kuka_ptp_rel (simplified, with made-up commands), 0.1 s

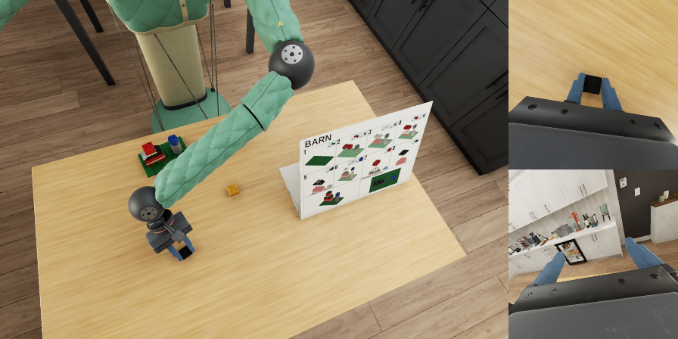R joints 56 57 -9 131 46 -76 -136, 689 -381 677, 99 15 -7, 14 -98 -14, 110. L joints 80 1 -104 74 -132 76 99, 888 -213 25, 56 14 -82, 24 -97 0, 31. Torso joints 679. Camera 1038 -111 857, -35 21 -91, 39 92 6

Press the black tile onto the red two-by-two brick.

L: PTP_REL {A1 0.69, A2 0.87, A3 0.30, A4 3.27, A5 0.05, A6 1.48, A7 0.99}
L: GRIP(19.5)
